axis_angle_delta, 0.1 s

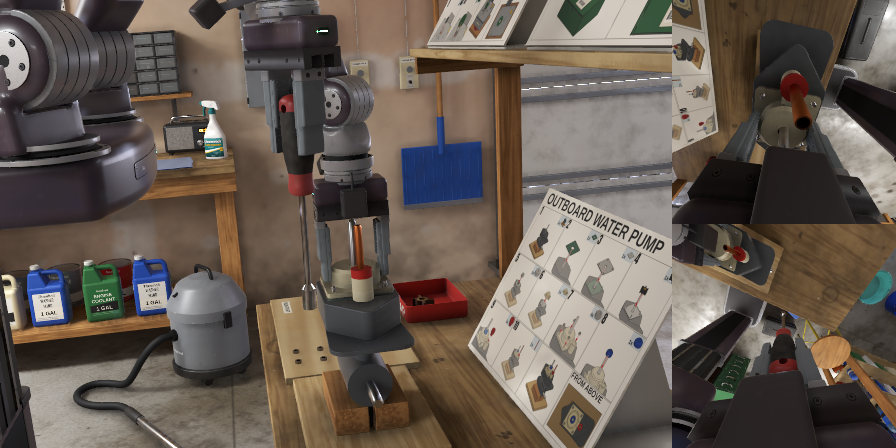R 330 -305 432, -1 0 -100, 58 -82 -1, 32. L 411 -97 228, 0 -1 -100, -100 0 0, 66. Base. Camera 267 -1110 533, 12 97 -23, 99 -14 -7

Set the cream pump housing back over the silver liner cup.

right position: 0.0 -0.1 0.0; gripper: 2.3
left position: -0.1 0.0 -0.2; rotation: 0.98 -0.16 -0.09 0.3; gripper: 5.6
base: 0.0 0.0 0.0
